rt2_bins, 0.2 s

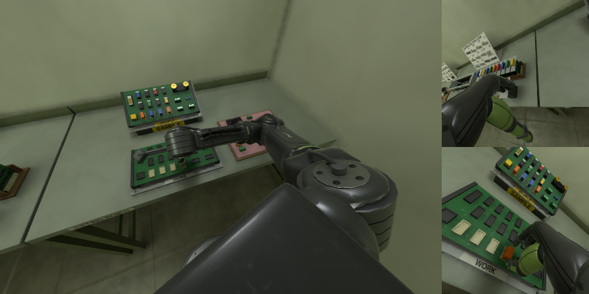R 430 -116 55, -1 2 -100, 96 -29 -2, 17, tips 15 25 125, 15 69 125, 7 45 63, -10 43 56, -22 41 51. L 438 381 262, -1 -1 -100, -98 -20 1, 96, tips 15 12 123, 21 -106 124, 4 -106 125, -13 -107 122, -28 -104 102. Base. Head -36 51. Camera 83 -44 523, 51 -38 -77, -59 -80 0

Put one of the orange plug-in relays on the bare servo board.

0 131 99 140 128 128 112 234 129 134 127 129 124 128 128 127 134 128 127 132 128 127 132 128 128 128 128 128 128 0 128 128 128 128 128 128 128 128 128 128 128 128 128 128 128 128 128 128 128 128
